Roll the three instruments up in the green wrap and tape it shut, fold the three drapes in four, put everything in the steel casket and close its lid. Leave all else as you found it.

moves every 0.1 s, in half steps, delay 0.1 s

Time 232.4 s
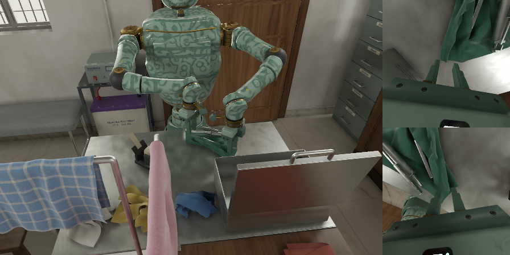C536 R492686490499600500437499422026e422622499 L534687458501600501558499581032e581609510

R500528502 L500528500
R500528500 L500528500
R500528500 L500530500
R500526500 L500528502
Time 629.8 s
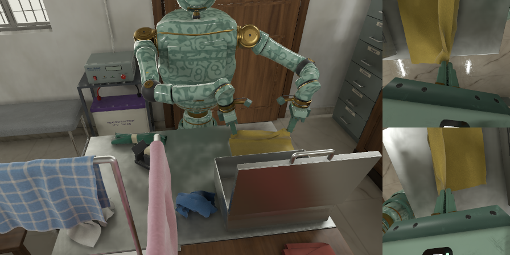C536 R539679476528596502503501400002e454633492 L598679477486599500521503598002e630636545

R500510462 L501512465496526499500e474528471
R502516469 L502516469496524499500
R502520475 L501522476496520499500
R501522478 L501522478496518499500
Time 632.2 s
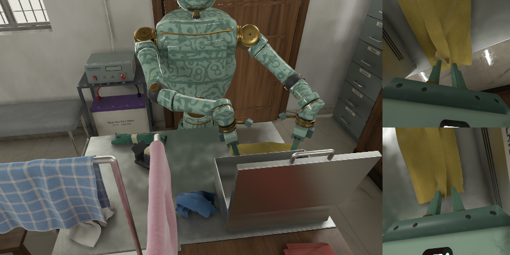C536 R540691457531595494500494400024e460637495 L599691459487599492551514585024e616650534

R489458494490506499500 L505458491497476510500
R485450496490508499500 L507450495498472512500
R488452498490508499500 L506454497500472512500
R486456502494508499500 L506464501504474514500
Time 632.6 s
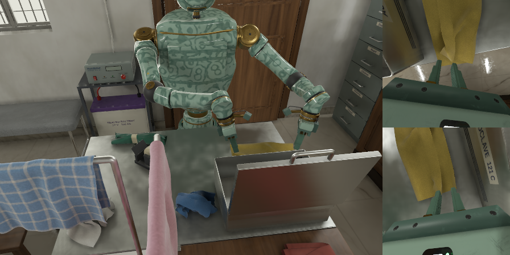C536 R538684455531594486496487401024e456634493 L600684457482598487536519591024e618648534

R487460510499508496500 L505476507506474513504
R486462512501508496500 L506480513506474513500
R486464516502506498500 L506480513508474513500
R486464514502506498500 L506480513508474513500
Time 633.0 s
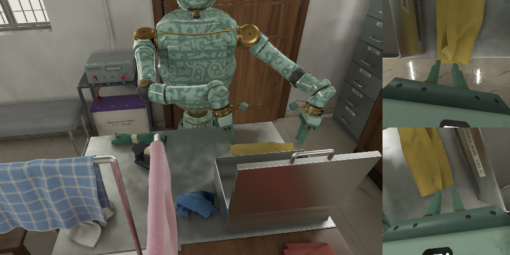C536 R534674457532593482489485402024e450631491 L601677459475596486512517598028e621644535

R486462512502508498500 L506482511508474513504
R486464514502508498500 L506482511508474513500
R486464514501506496500 L506480511508474513500
R486462514501506496500 L506480513508476513500
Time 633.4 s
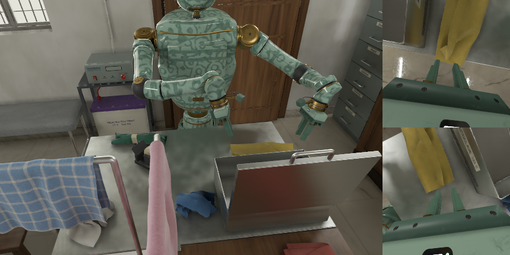C536 R532666460533592481483486402024e446628489 L603673461468594486491511599032e625641538

R486466514502506498500 L506482511506476513500e510492513
R491480509500504500500 L503488508503484508500
R498492502500502500500
hold
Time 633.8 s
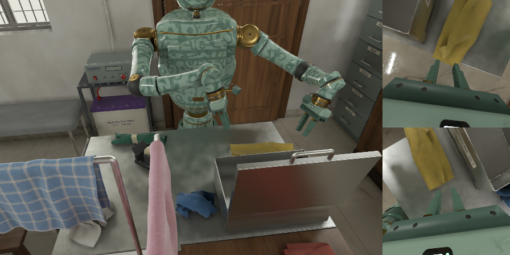C536 R529660462534592480479486403024e442624488 L604670463464592485476507597032e627639541

L500500500
R500502502500500500497 L500500500502500500497
R505512505502504502500 L494506503504488497500
R511522508506508501497 L491514505508476497497
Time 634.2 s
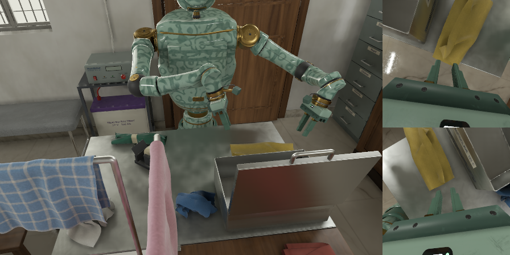C536 R530661462534592480479487403021e442624488 L604670463464592485475506597029e627638540

R514526510508510501500 L489518508509470495500
R512528510508510501497 L489516508509470495497
R512528510507508503500 L489516508507470495500
R514528510507508503497 L489516508507470495497
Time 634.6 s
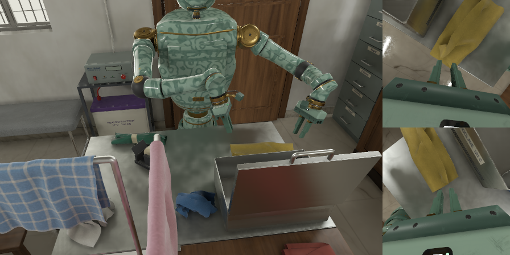C536 R532667464531594483472492404015e445626489 L601674464471595485454501589023e628638542

R514528510508510501500 L489516508509470495500
R514526510508510501497 L489516506509470495497
R512526510506510501500 L489516506509472495500
R512528512506510501500 L489516508509472495497
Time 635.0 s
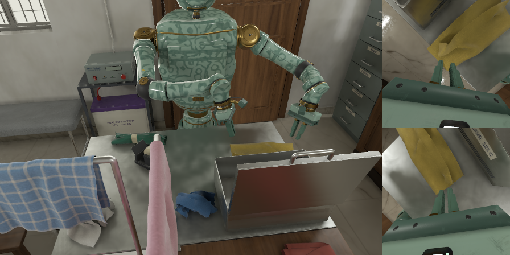C536 R535673465529595487465497406009e450629490 L599678465479597485435498576017e628638542

R514528510508508503500 L491516507509470495500e495506495
R514526510508508503497 L489514508509470495497e493508493
R514526510506510501500 L489516508509470493500
R512528510506510501497 L489516510509470493497
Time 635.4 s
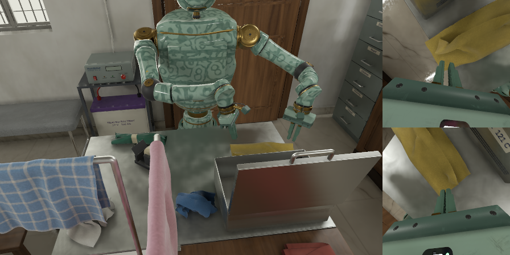C536 R538679468526596491459502409002e454631492 L597682467486598489420496559011e627639541

R512528510506510501500 L487516510509470495500
R512528510506508501500 L489518508509472495497
R509532507504506501500 L492526503505474495500
R505538503 L496536503501476494500
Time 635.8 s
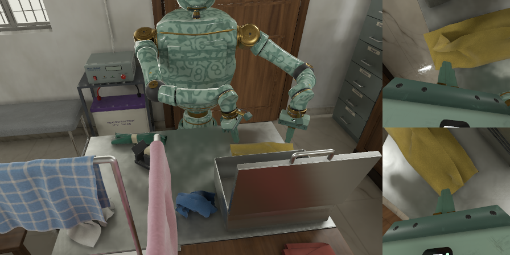C536 R541686470524597493453506412000e458634493 L594686468493600493408497540000e626640539

R502542500500500500500 L496542503501478492500
R502540498 L496538499501480492500
R502524488 L498524488501488496500
R504506475 L501506478
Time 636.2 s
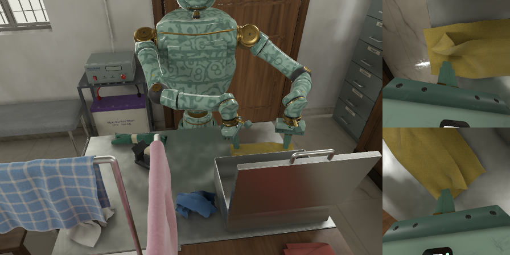C536 R541694470524597494452506412000e460638496 L594694468499600493403501526000e623643538

R503498467 L500498474
R503498467 L500498472498500500500
R503498467 L500498472
R503498467 L500498472
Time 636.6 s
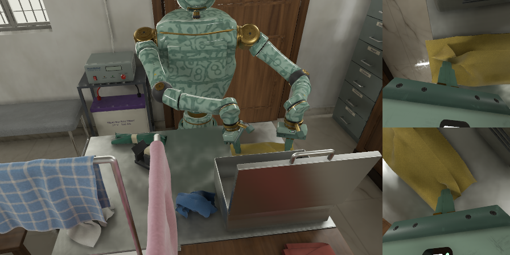C536 R542695462524597494452506412000e464637497 L594695462499600493403501524000e620645534

R506498469494502499500 L502498471496500499500
R503498467490502499500 L500498474492500499500
R504498469488502500500 L500498474490500499500
R504498469488504500500 L500498474490500499500
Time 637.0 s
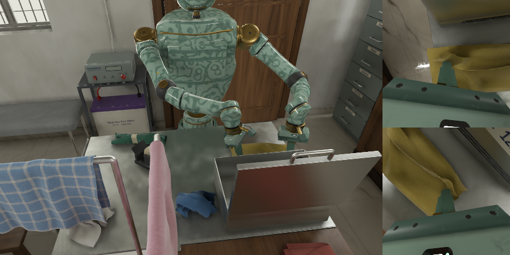C536 R543695456524597491452503412000e468635497 L594695457500600491403502524000e617645530

R503498467486504500500 L500498474490500499500
R502492471486504498500 L500492474490500499500e489510494
R497462482489502495500 L495462482490500499500
R487430496491500493500 L489434494492500499500
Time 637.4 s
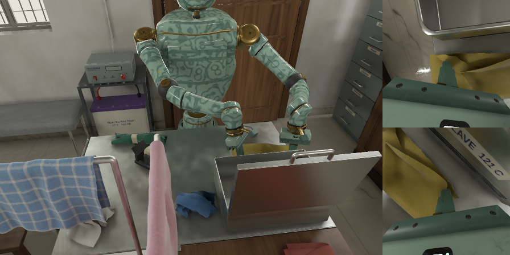C536 R544694449524595481449495414000e470634497 L594694451500599484403504524000e615647528

R478424513493496493500 L486434512
R470434527497490494500 L482452527502500500500
R466438531500484498500 L480462531506500501500
R466440531500484498500 L480462531508500501500
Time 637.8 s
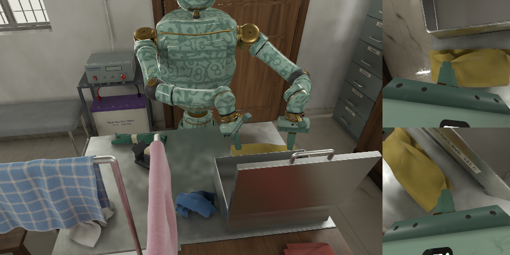C536 R539678452530593477453493412000e458631492 L591681453500598481403505524000e618643528

R466440531500484498500 L480460531508500501500
R468444531500486498500 L482464531508500501500
R481466519500490500500 L489478520
R493488507
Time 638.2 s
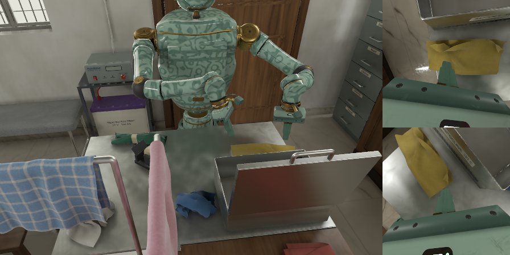C536 R532666458534592479463493407000e446627489 L587673459500599486403503524000e621637528

hold
R500500502502500500500
R500500502502502498510 L500500502500498502507
R498504500505510493507 L508500499499496508500
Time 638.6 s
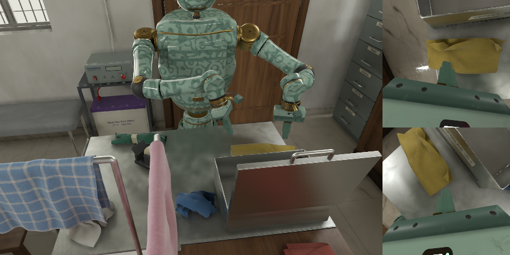C536 R532665458534592480464493407000e445627489 L587673459500599486403503524000e621637528

R495508497510520488508 L519500493498496516508
R493510495512524486500 L525502492499496522500
R491510495512524486504 L527502492499494522504
R492510497512522486500 L525500492499494522500
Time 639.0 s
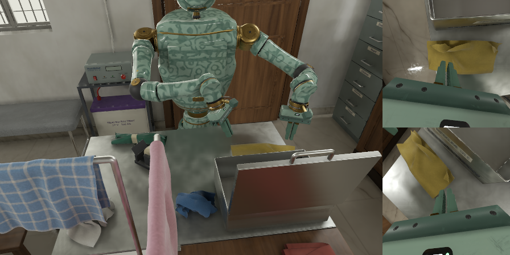C536 R531667457539590481450503413010e443629490 L591673458487598486403490520010e623637531

R493510497512522486503 L525500492499494522503e502508514
R493510497512524486500 L525500492499494522500
R492510497512524486504 L525502492499494522504
R492510497512524484500 L525500492499494520500
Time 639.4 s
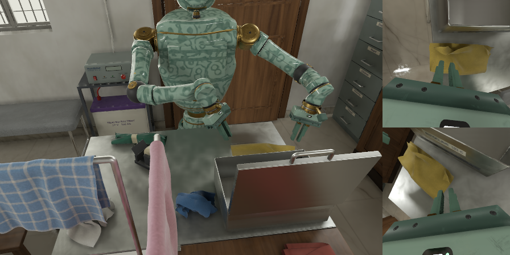C536 R529670456545587482437517424017e439633491 L597674456471595485405474516017e624638534

R493510495512524484503 L525500492499494520503
R493510495512524486500 L525500492499494520500
R493512495512522486500 L525500492499494522500
R497512496514522486500 L521506493499494522500
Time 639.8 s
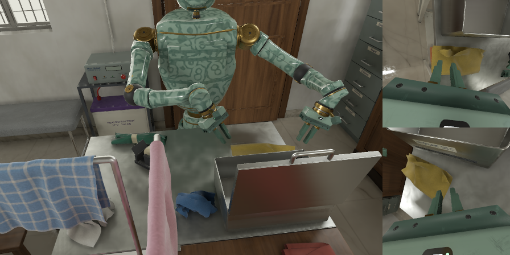C536 R528672455551584481427531439020e435637493 L602674454457589483410459512020e624639535

R500514498516522486503 L517514493501494522503
R502516498516520486500 L516518496503494520500
R504514497516520486500 L516516496501494520500
R504514497516520486500 L514514496501494522500
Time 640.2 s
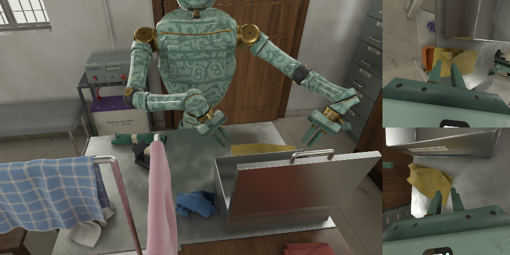C536 R528676454557580483423546456023e433642496 L606677453444581481417444508023e623640534

R504514497516520484504 L514516496503494522504
R504516497516520484500 L516516496503494520500
R504514497516520486500 L516514496501494520500
R504514497516520486500 L518514495501494520500
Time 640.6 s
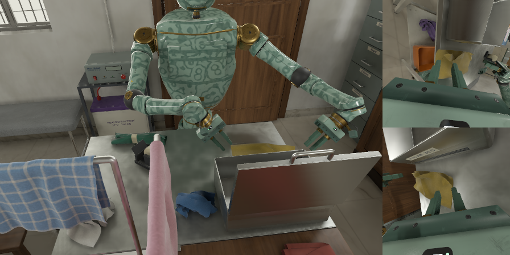C536 R529679454563576483423558472027e432646499 L609680452433572480426432504027e620641530

R504514497516520486503 L518516495503494520503
R501514496516522486500 L517516493503494522500
R502514498516520486500 L515514494501494520500
R502508498509512491500 L506508499502496512500
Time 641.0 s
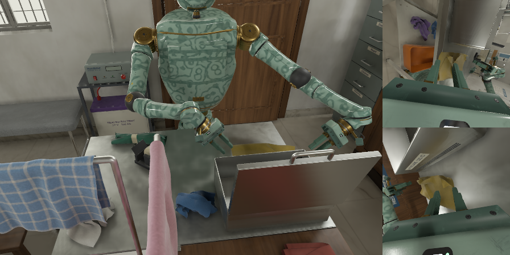C536 R529682453569570482428569495030e432651502 L613684450422558478440420499030e616638522

R500502500
R500498502500500500500
hold
hold
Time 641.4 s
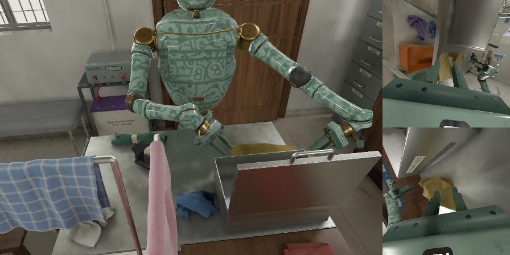C536 R530683452570569481429571499030e432652503 L614685450420556477443418498030e614635517

R509500505497494510495 L498498500
R518500510495488521500 L494498503500500498497
R522502513494484527495 L493500505
R520502513494484527500 L491498505
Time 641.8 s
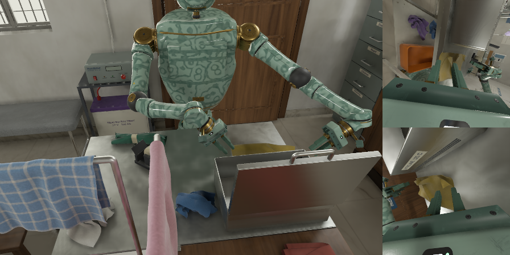C536 R532684454564575484423563493021e435650501 L613685450421557477442419498027e615636519

R520502511494486527495 L488498504
R520502511494486525500 L488498504
R520502511494484525495 L490498503
R518502512494484527500 L491498505498502500497
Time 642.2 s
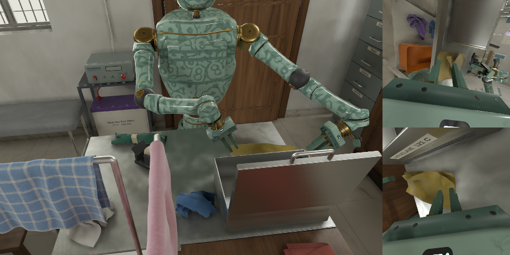C536 R537684456549586486414547481011e444643496 L611685451421557477442418498027e616640523

R520502511494486527497 L491498505500502500497
R520500511494486527500 L491498505500500500500
R520500509494486525497 L490498503
R518504510493486523500 L490498503
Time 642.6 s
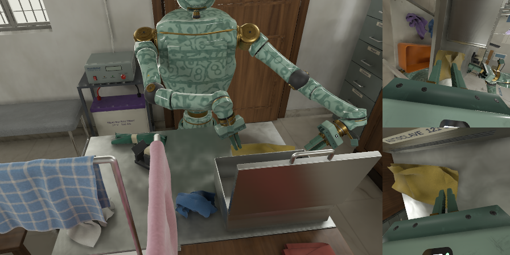C536 R541685458532594487409527469000e456637495 L609685452421557477442419498024e617642526

R515518508496492515500 L492498503
R515534504
R512540500
R510538499500500500500 L498500500
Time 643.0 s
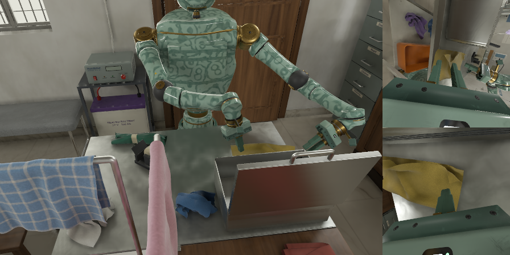C536 R545690459525596487409518464000e465635496 L608685452421557477442419499024e617643528

R502524488 L490508497
R495508479 L479516493
R488500471 L473518492
R488500471 L473518494
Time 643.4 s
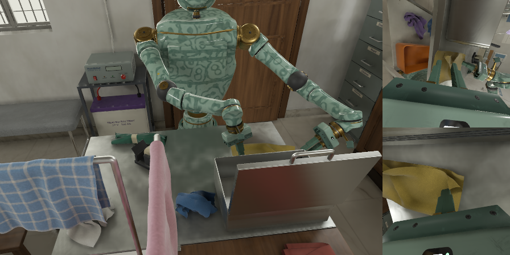C536 R545695456524596487409518464000e468636498 L605687451421557477442418499024e616644527

R488500475498500500500 L477514495
R489498479496500501500 L481508497
R489498481 L485506496
R487500482496502499500 L485506496
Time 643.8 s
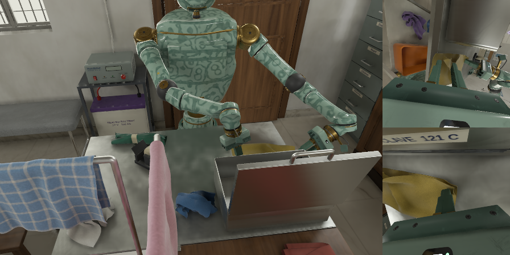C536 R542695450524596486409518464000e469635498 L600690450421557477442419499024e614647527

R489500481 L485506496
R488498486498500500500 L486504498500500500495
R491486493498500500500 L490502499
R494476503 L496500501500500500495
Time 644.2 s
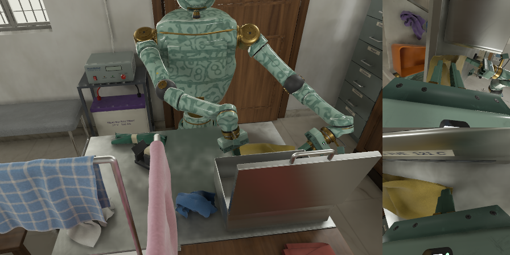C536 R540695447524596484408517464000e468635497 L597691449421557477442418499019e613648527

R497470508
R500474512 L500498500500500500496
R502492526502500500500e487500494
R504512542504498499500 L500500502500500500497
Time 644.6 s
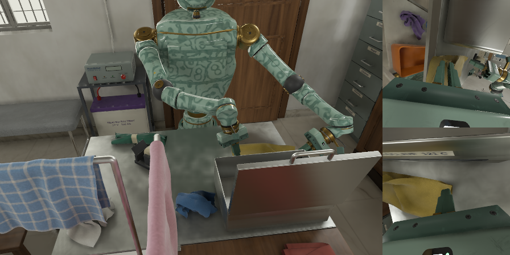C536 R539689449525595483408517464000e464634496 L597691449421557477442418498009e613648527

R507522549504498501500
R507522548504500501500 L500498502500500500497
R505512532
hold
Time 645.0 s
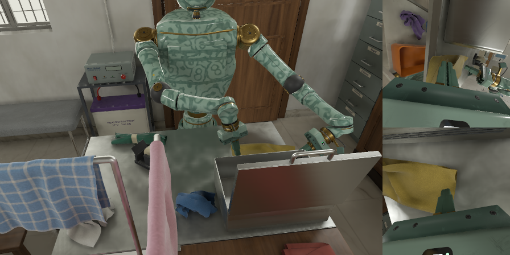C536 R541694459524596486408518464000e462637496 L597692449421557477442418498002e613648527

R500500502502498500500 L498500500500500500504
hold
hold
hold
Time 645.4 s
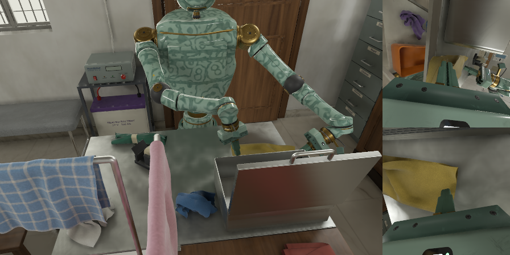C536 R541694459525596487409518464000e462638496 L597692449421557477442418498002e613648527

hold
R500502502
R500508502
R500510500
R500510500
R500506500498502500500
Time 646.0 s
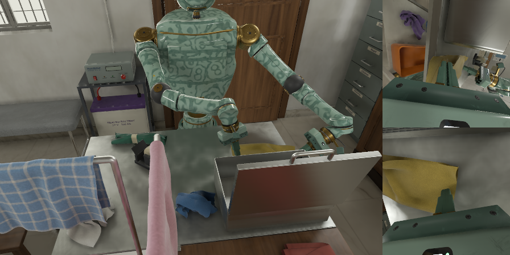C536 R541695459525596487409518463000e462638497 L597692449421557477442418498002e613648527

R500502500
R498504500500500500500 L500498500
hold
hold
R500502500
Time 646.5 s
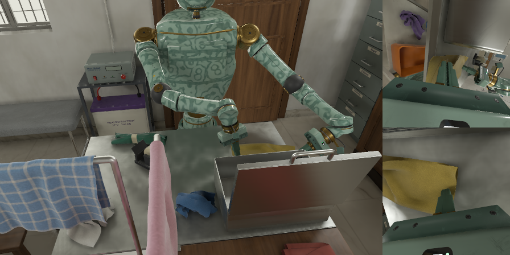C536 R541696459525596486409518464000e462639497 L597692449421557477442418498002e613648527

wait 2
L501488510489508495500
L505478520478516491500
L507472521476518489500
L505472521476518489500
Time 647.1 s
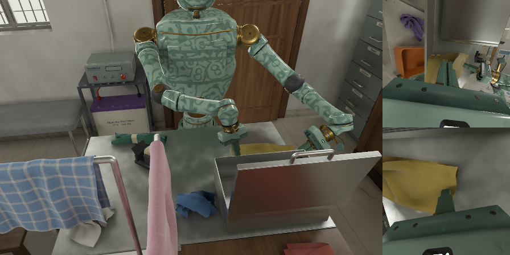C536 R541696459525596487409518464000e462639497 L598689451422558477439421508002e615649530

L505474521476518489500
L505474521476520489500
L499474524478520489500
L494476527482522488500
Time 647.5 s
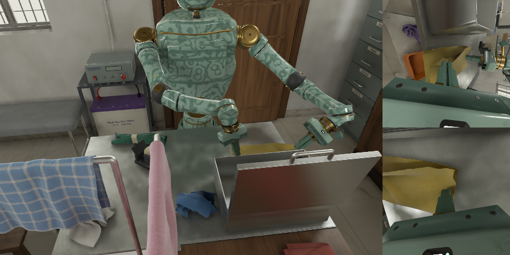C536 R541696459525596486409518464000e462639497 L599684456424560477436430530002e618649537

L492476529484522490500
L492476529482522490500
L492478529482524488500e507500521
L494478529482524488500e507500519
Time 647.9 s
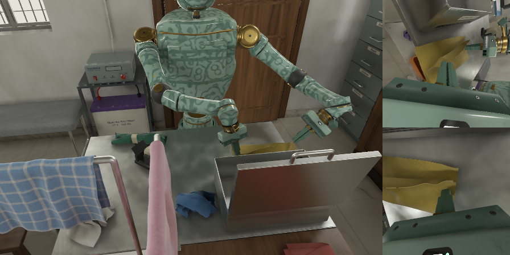C536 R541696459525596487409518464000e463639497 L597678462426564480436441550002e622648542

L494478529482522488500
L492478529484522488500
L490490530486522490500
L488502532489524494500
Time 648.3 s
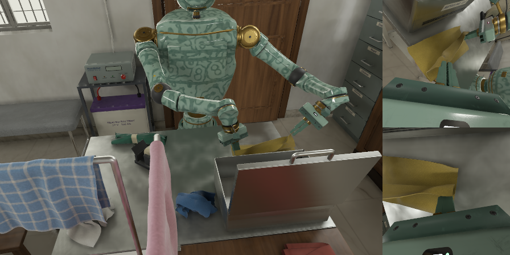C536 R541696459524596486409518464000e463639497 L596674468429568484441455567002e624648547

L488508532491524493500
L490508530493522493500
L495506519495514497500
hold
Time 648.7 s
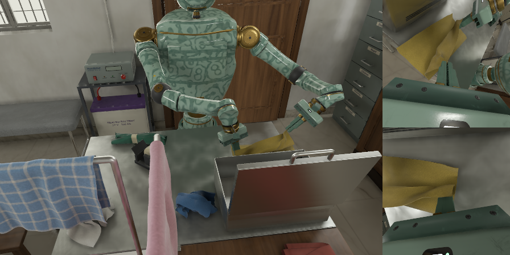C536 R541696459525596486409518464000e463639497 L594675475431571491451464579002e625648551

L500500500500500500500
hold
hold
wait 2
L504504487507488503500
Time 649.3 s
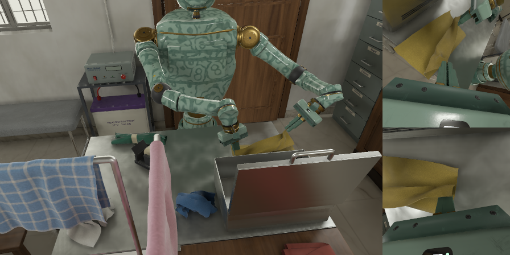C536 R541696459525596486409518464000e463639497 L594675475431572491453464581002e625648551

L510510474515478508500
L514512468518474510500
L513512466515474508500
L511512466515474508500
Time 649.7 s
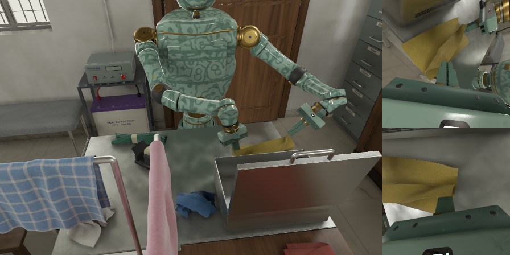C536 R541696459524596486409518464000e463639497 L596677470428569488444453568002e624648548

L512512468518474510500
L510514468518474510500
L508518471520476509500
L506518471520478511500
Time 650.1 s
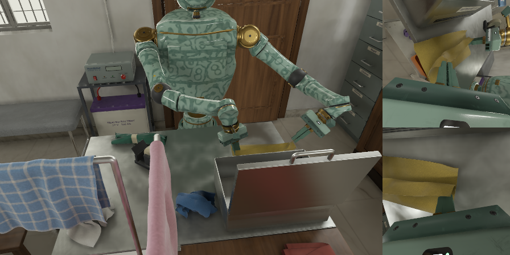C536 R541696459524596486409518464000e462639497 L598680463426566484437442552002e622648542

L506518471520478511500
L506520471520478511500
L506520471520478509500
L504520475520480509500
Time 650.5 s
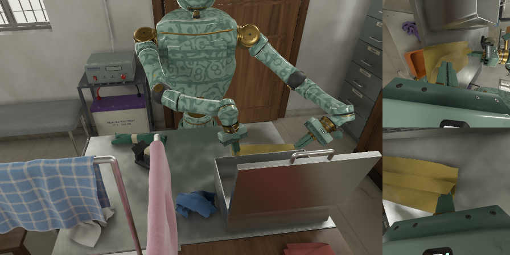C536 R541696459524596486409518464000e462639497 L599685456423561481436429529002e619648536

L505518479518482510500
L504518483515484508500
L504518483515484508500
L504518483515482508500
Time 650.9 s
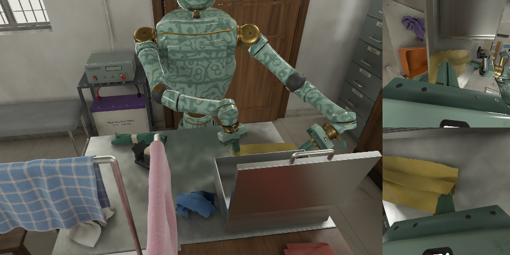C536 R541696459524596486409518464000e463639497 L600689452421558479439422511002e615647529

L502518484513484508500
L501510490509490505500
hold
hold
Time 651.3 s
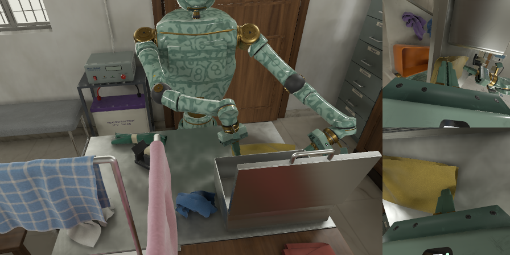C536 R541696459525596486409518464000e463639497 L601692449421556477443418499002e613646525

hold
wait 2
L502500500500500500510
L504502499
L504502499500502500500
